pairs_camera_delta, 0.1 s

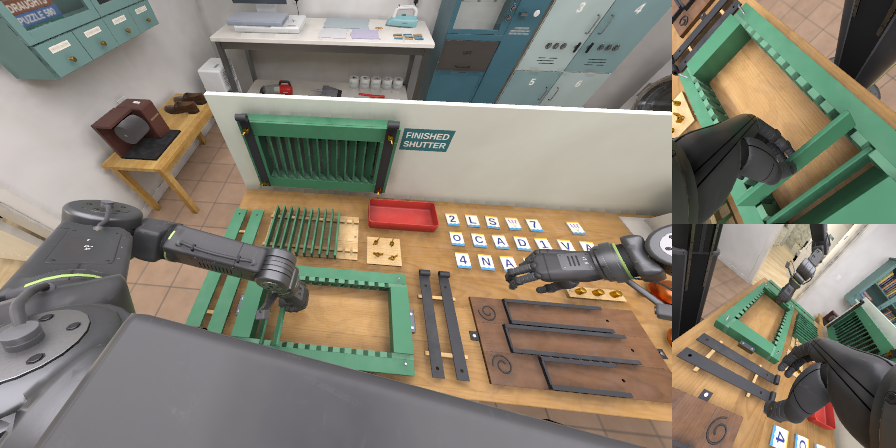R 398 130 467, 0 57 82, -97 -21 15, 40, tips 13 13 104, 20 66 105, 5 66 105, -8 34 56, -18 33 50. L -136 219 602, -55 46 70, -83 -38 -41, 3, tips 12 -31 104, 20 -47 105, 5 -47 106, -8 -36 47, -18 -35 43. Base. Camera 689, 0 -58 -82

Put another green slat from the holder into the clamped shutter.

R: position x=+0 y=+0 z=+0 grip=+1 thumb thumb_x=+0 thumb_y=+0 thumb_z=+0 index index_x=+0 index_y=+0 index_z=+0 middle middle_x=+0 middle_y=+0 middle_z=+0 ring ring_x=+0 ring_y=+0 ring_z=+0 little little_x=+0 little_y=+0 little_z=+0 | L: position x=-1 y=+1 z=+6 rotation rx=+0.8 ry=-2.7 rz=+1.9 grip=-3 thumb thumb_x=+2 thumb_y=-13 thumb_z=-4 index index_x=-2 index_y=+7 index_z=-3 middle middle_x=+0 middle_y=+6 middle_z=-2 ring ring_x=+0 ring_y=+0 ring_z=+0 little little_x=+0 little_y=+0 little_z=+0 | base forward=+0 left=+0 turn_left=+0.0
